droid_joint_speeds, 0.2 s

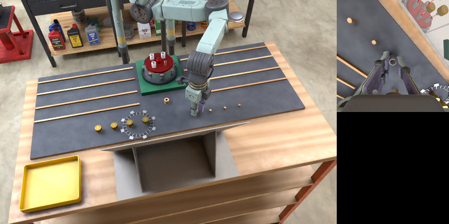R joints -55 102 84 87 78 97 102, 775 105 41, 0 0 -100, 71 -70 0, 16. Torso joints 563. Base. Camera 1438 -110 926, -60 10 -79, 20 98 -3

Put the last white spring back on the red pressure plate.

[0.01, 0.12, -0.11, -0.07, -0.11, 0.12, 0.01, 0.91, 0.000, 0.000, 0.000, 0.00]
